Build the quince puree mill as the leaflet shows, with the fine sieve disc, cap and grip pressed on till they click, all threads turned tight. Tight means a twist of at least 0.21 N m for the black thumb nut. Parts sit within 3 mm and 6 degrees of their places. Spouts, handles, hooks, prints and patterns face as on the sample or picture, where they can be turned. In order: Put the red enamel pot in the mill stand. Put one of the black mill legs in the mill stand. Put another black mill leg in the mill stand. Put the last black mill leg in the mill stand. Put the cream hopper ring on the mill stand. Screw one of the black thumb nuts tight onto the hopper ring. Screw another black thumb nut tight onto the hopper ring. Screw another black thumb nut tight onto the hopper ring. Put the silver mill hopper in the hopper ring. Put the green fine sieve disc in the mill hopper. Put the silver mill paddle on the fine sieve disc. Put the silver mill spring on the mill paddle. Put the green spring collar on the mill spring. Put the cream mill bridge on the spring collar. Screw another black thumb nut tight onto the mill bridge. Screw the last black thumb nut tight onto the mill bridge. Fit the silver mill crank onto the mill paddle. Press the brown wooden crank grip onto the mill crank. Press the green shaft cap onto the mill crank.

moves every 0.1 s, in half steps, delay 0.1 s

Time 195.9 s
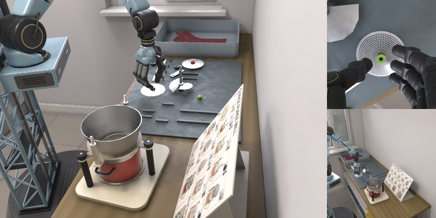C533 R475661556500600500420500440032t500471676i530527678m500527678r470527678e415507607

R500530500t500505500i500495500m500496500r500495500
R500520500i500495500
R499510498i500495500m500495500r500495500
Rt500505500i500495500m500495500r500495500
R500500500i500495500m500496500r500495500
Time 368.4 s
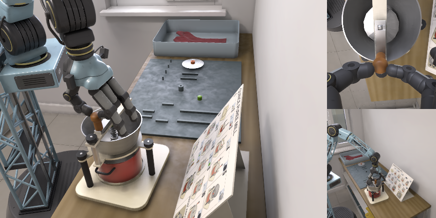C533 R447608416499600505592503461019t500476659i530595676m500518660r470595676e396478496

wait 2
R500504500502500499500
R502508499503500500500
R500512497
R500514500
R498518501
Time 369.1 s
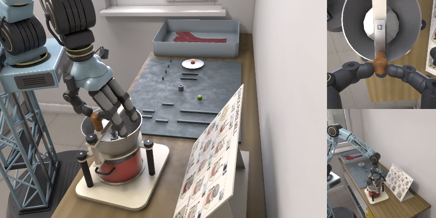C533 R447609416499600506592504461019t500476658i530595676m500518660r470595676e397478495

R500520500
hold
R499518498
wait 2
R499514498
R499508498
R500504500
R500502500
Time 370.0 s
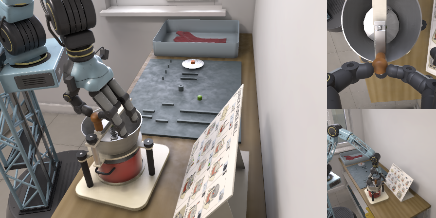C533 R447609416499600506592504461019t500475658i530595676m500518659r470595676e397478495

R500498500
R499498498
hold
hold
hold
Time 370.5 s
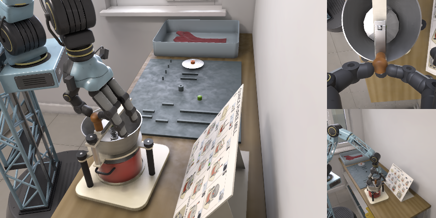C533 R447609416499600506592504461019t500476658i530595676m500518660r470595676e397478495

R500498500500502500500t500506497m500491496
Rt500499500m500499500
Rm500501500
hold
Rt500498500m500502500
Rt500497500i500508496m500505500r500508496
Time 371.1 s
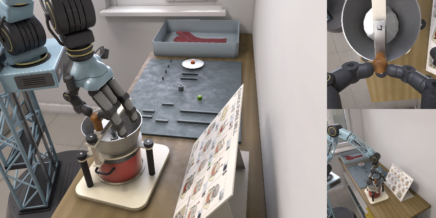C533 R447608416499600506592504460019t500475658i530595676m500518660r470595676e397478495

Rt500495500i500517491m500508500r500518490
Rt500492500i500517490m500510500r500520488
Rt500495500i500516489r500518488
Ri500514490r500513490
Ri500512491r500509493
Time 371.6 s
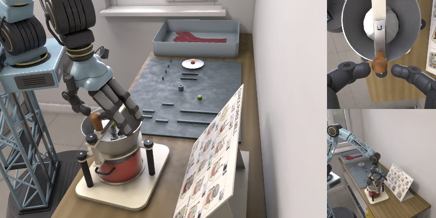C533 R447608416499600506592504460035t500469658i530612667m500528660r470614665e397478495

Rr500506495
R498490501i500503497
R500478503t500504500i500501499m500498500
R504466507t500502500m500499500r500501499
R512466516t500504499i500501499m500495498r500499501
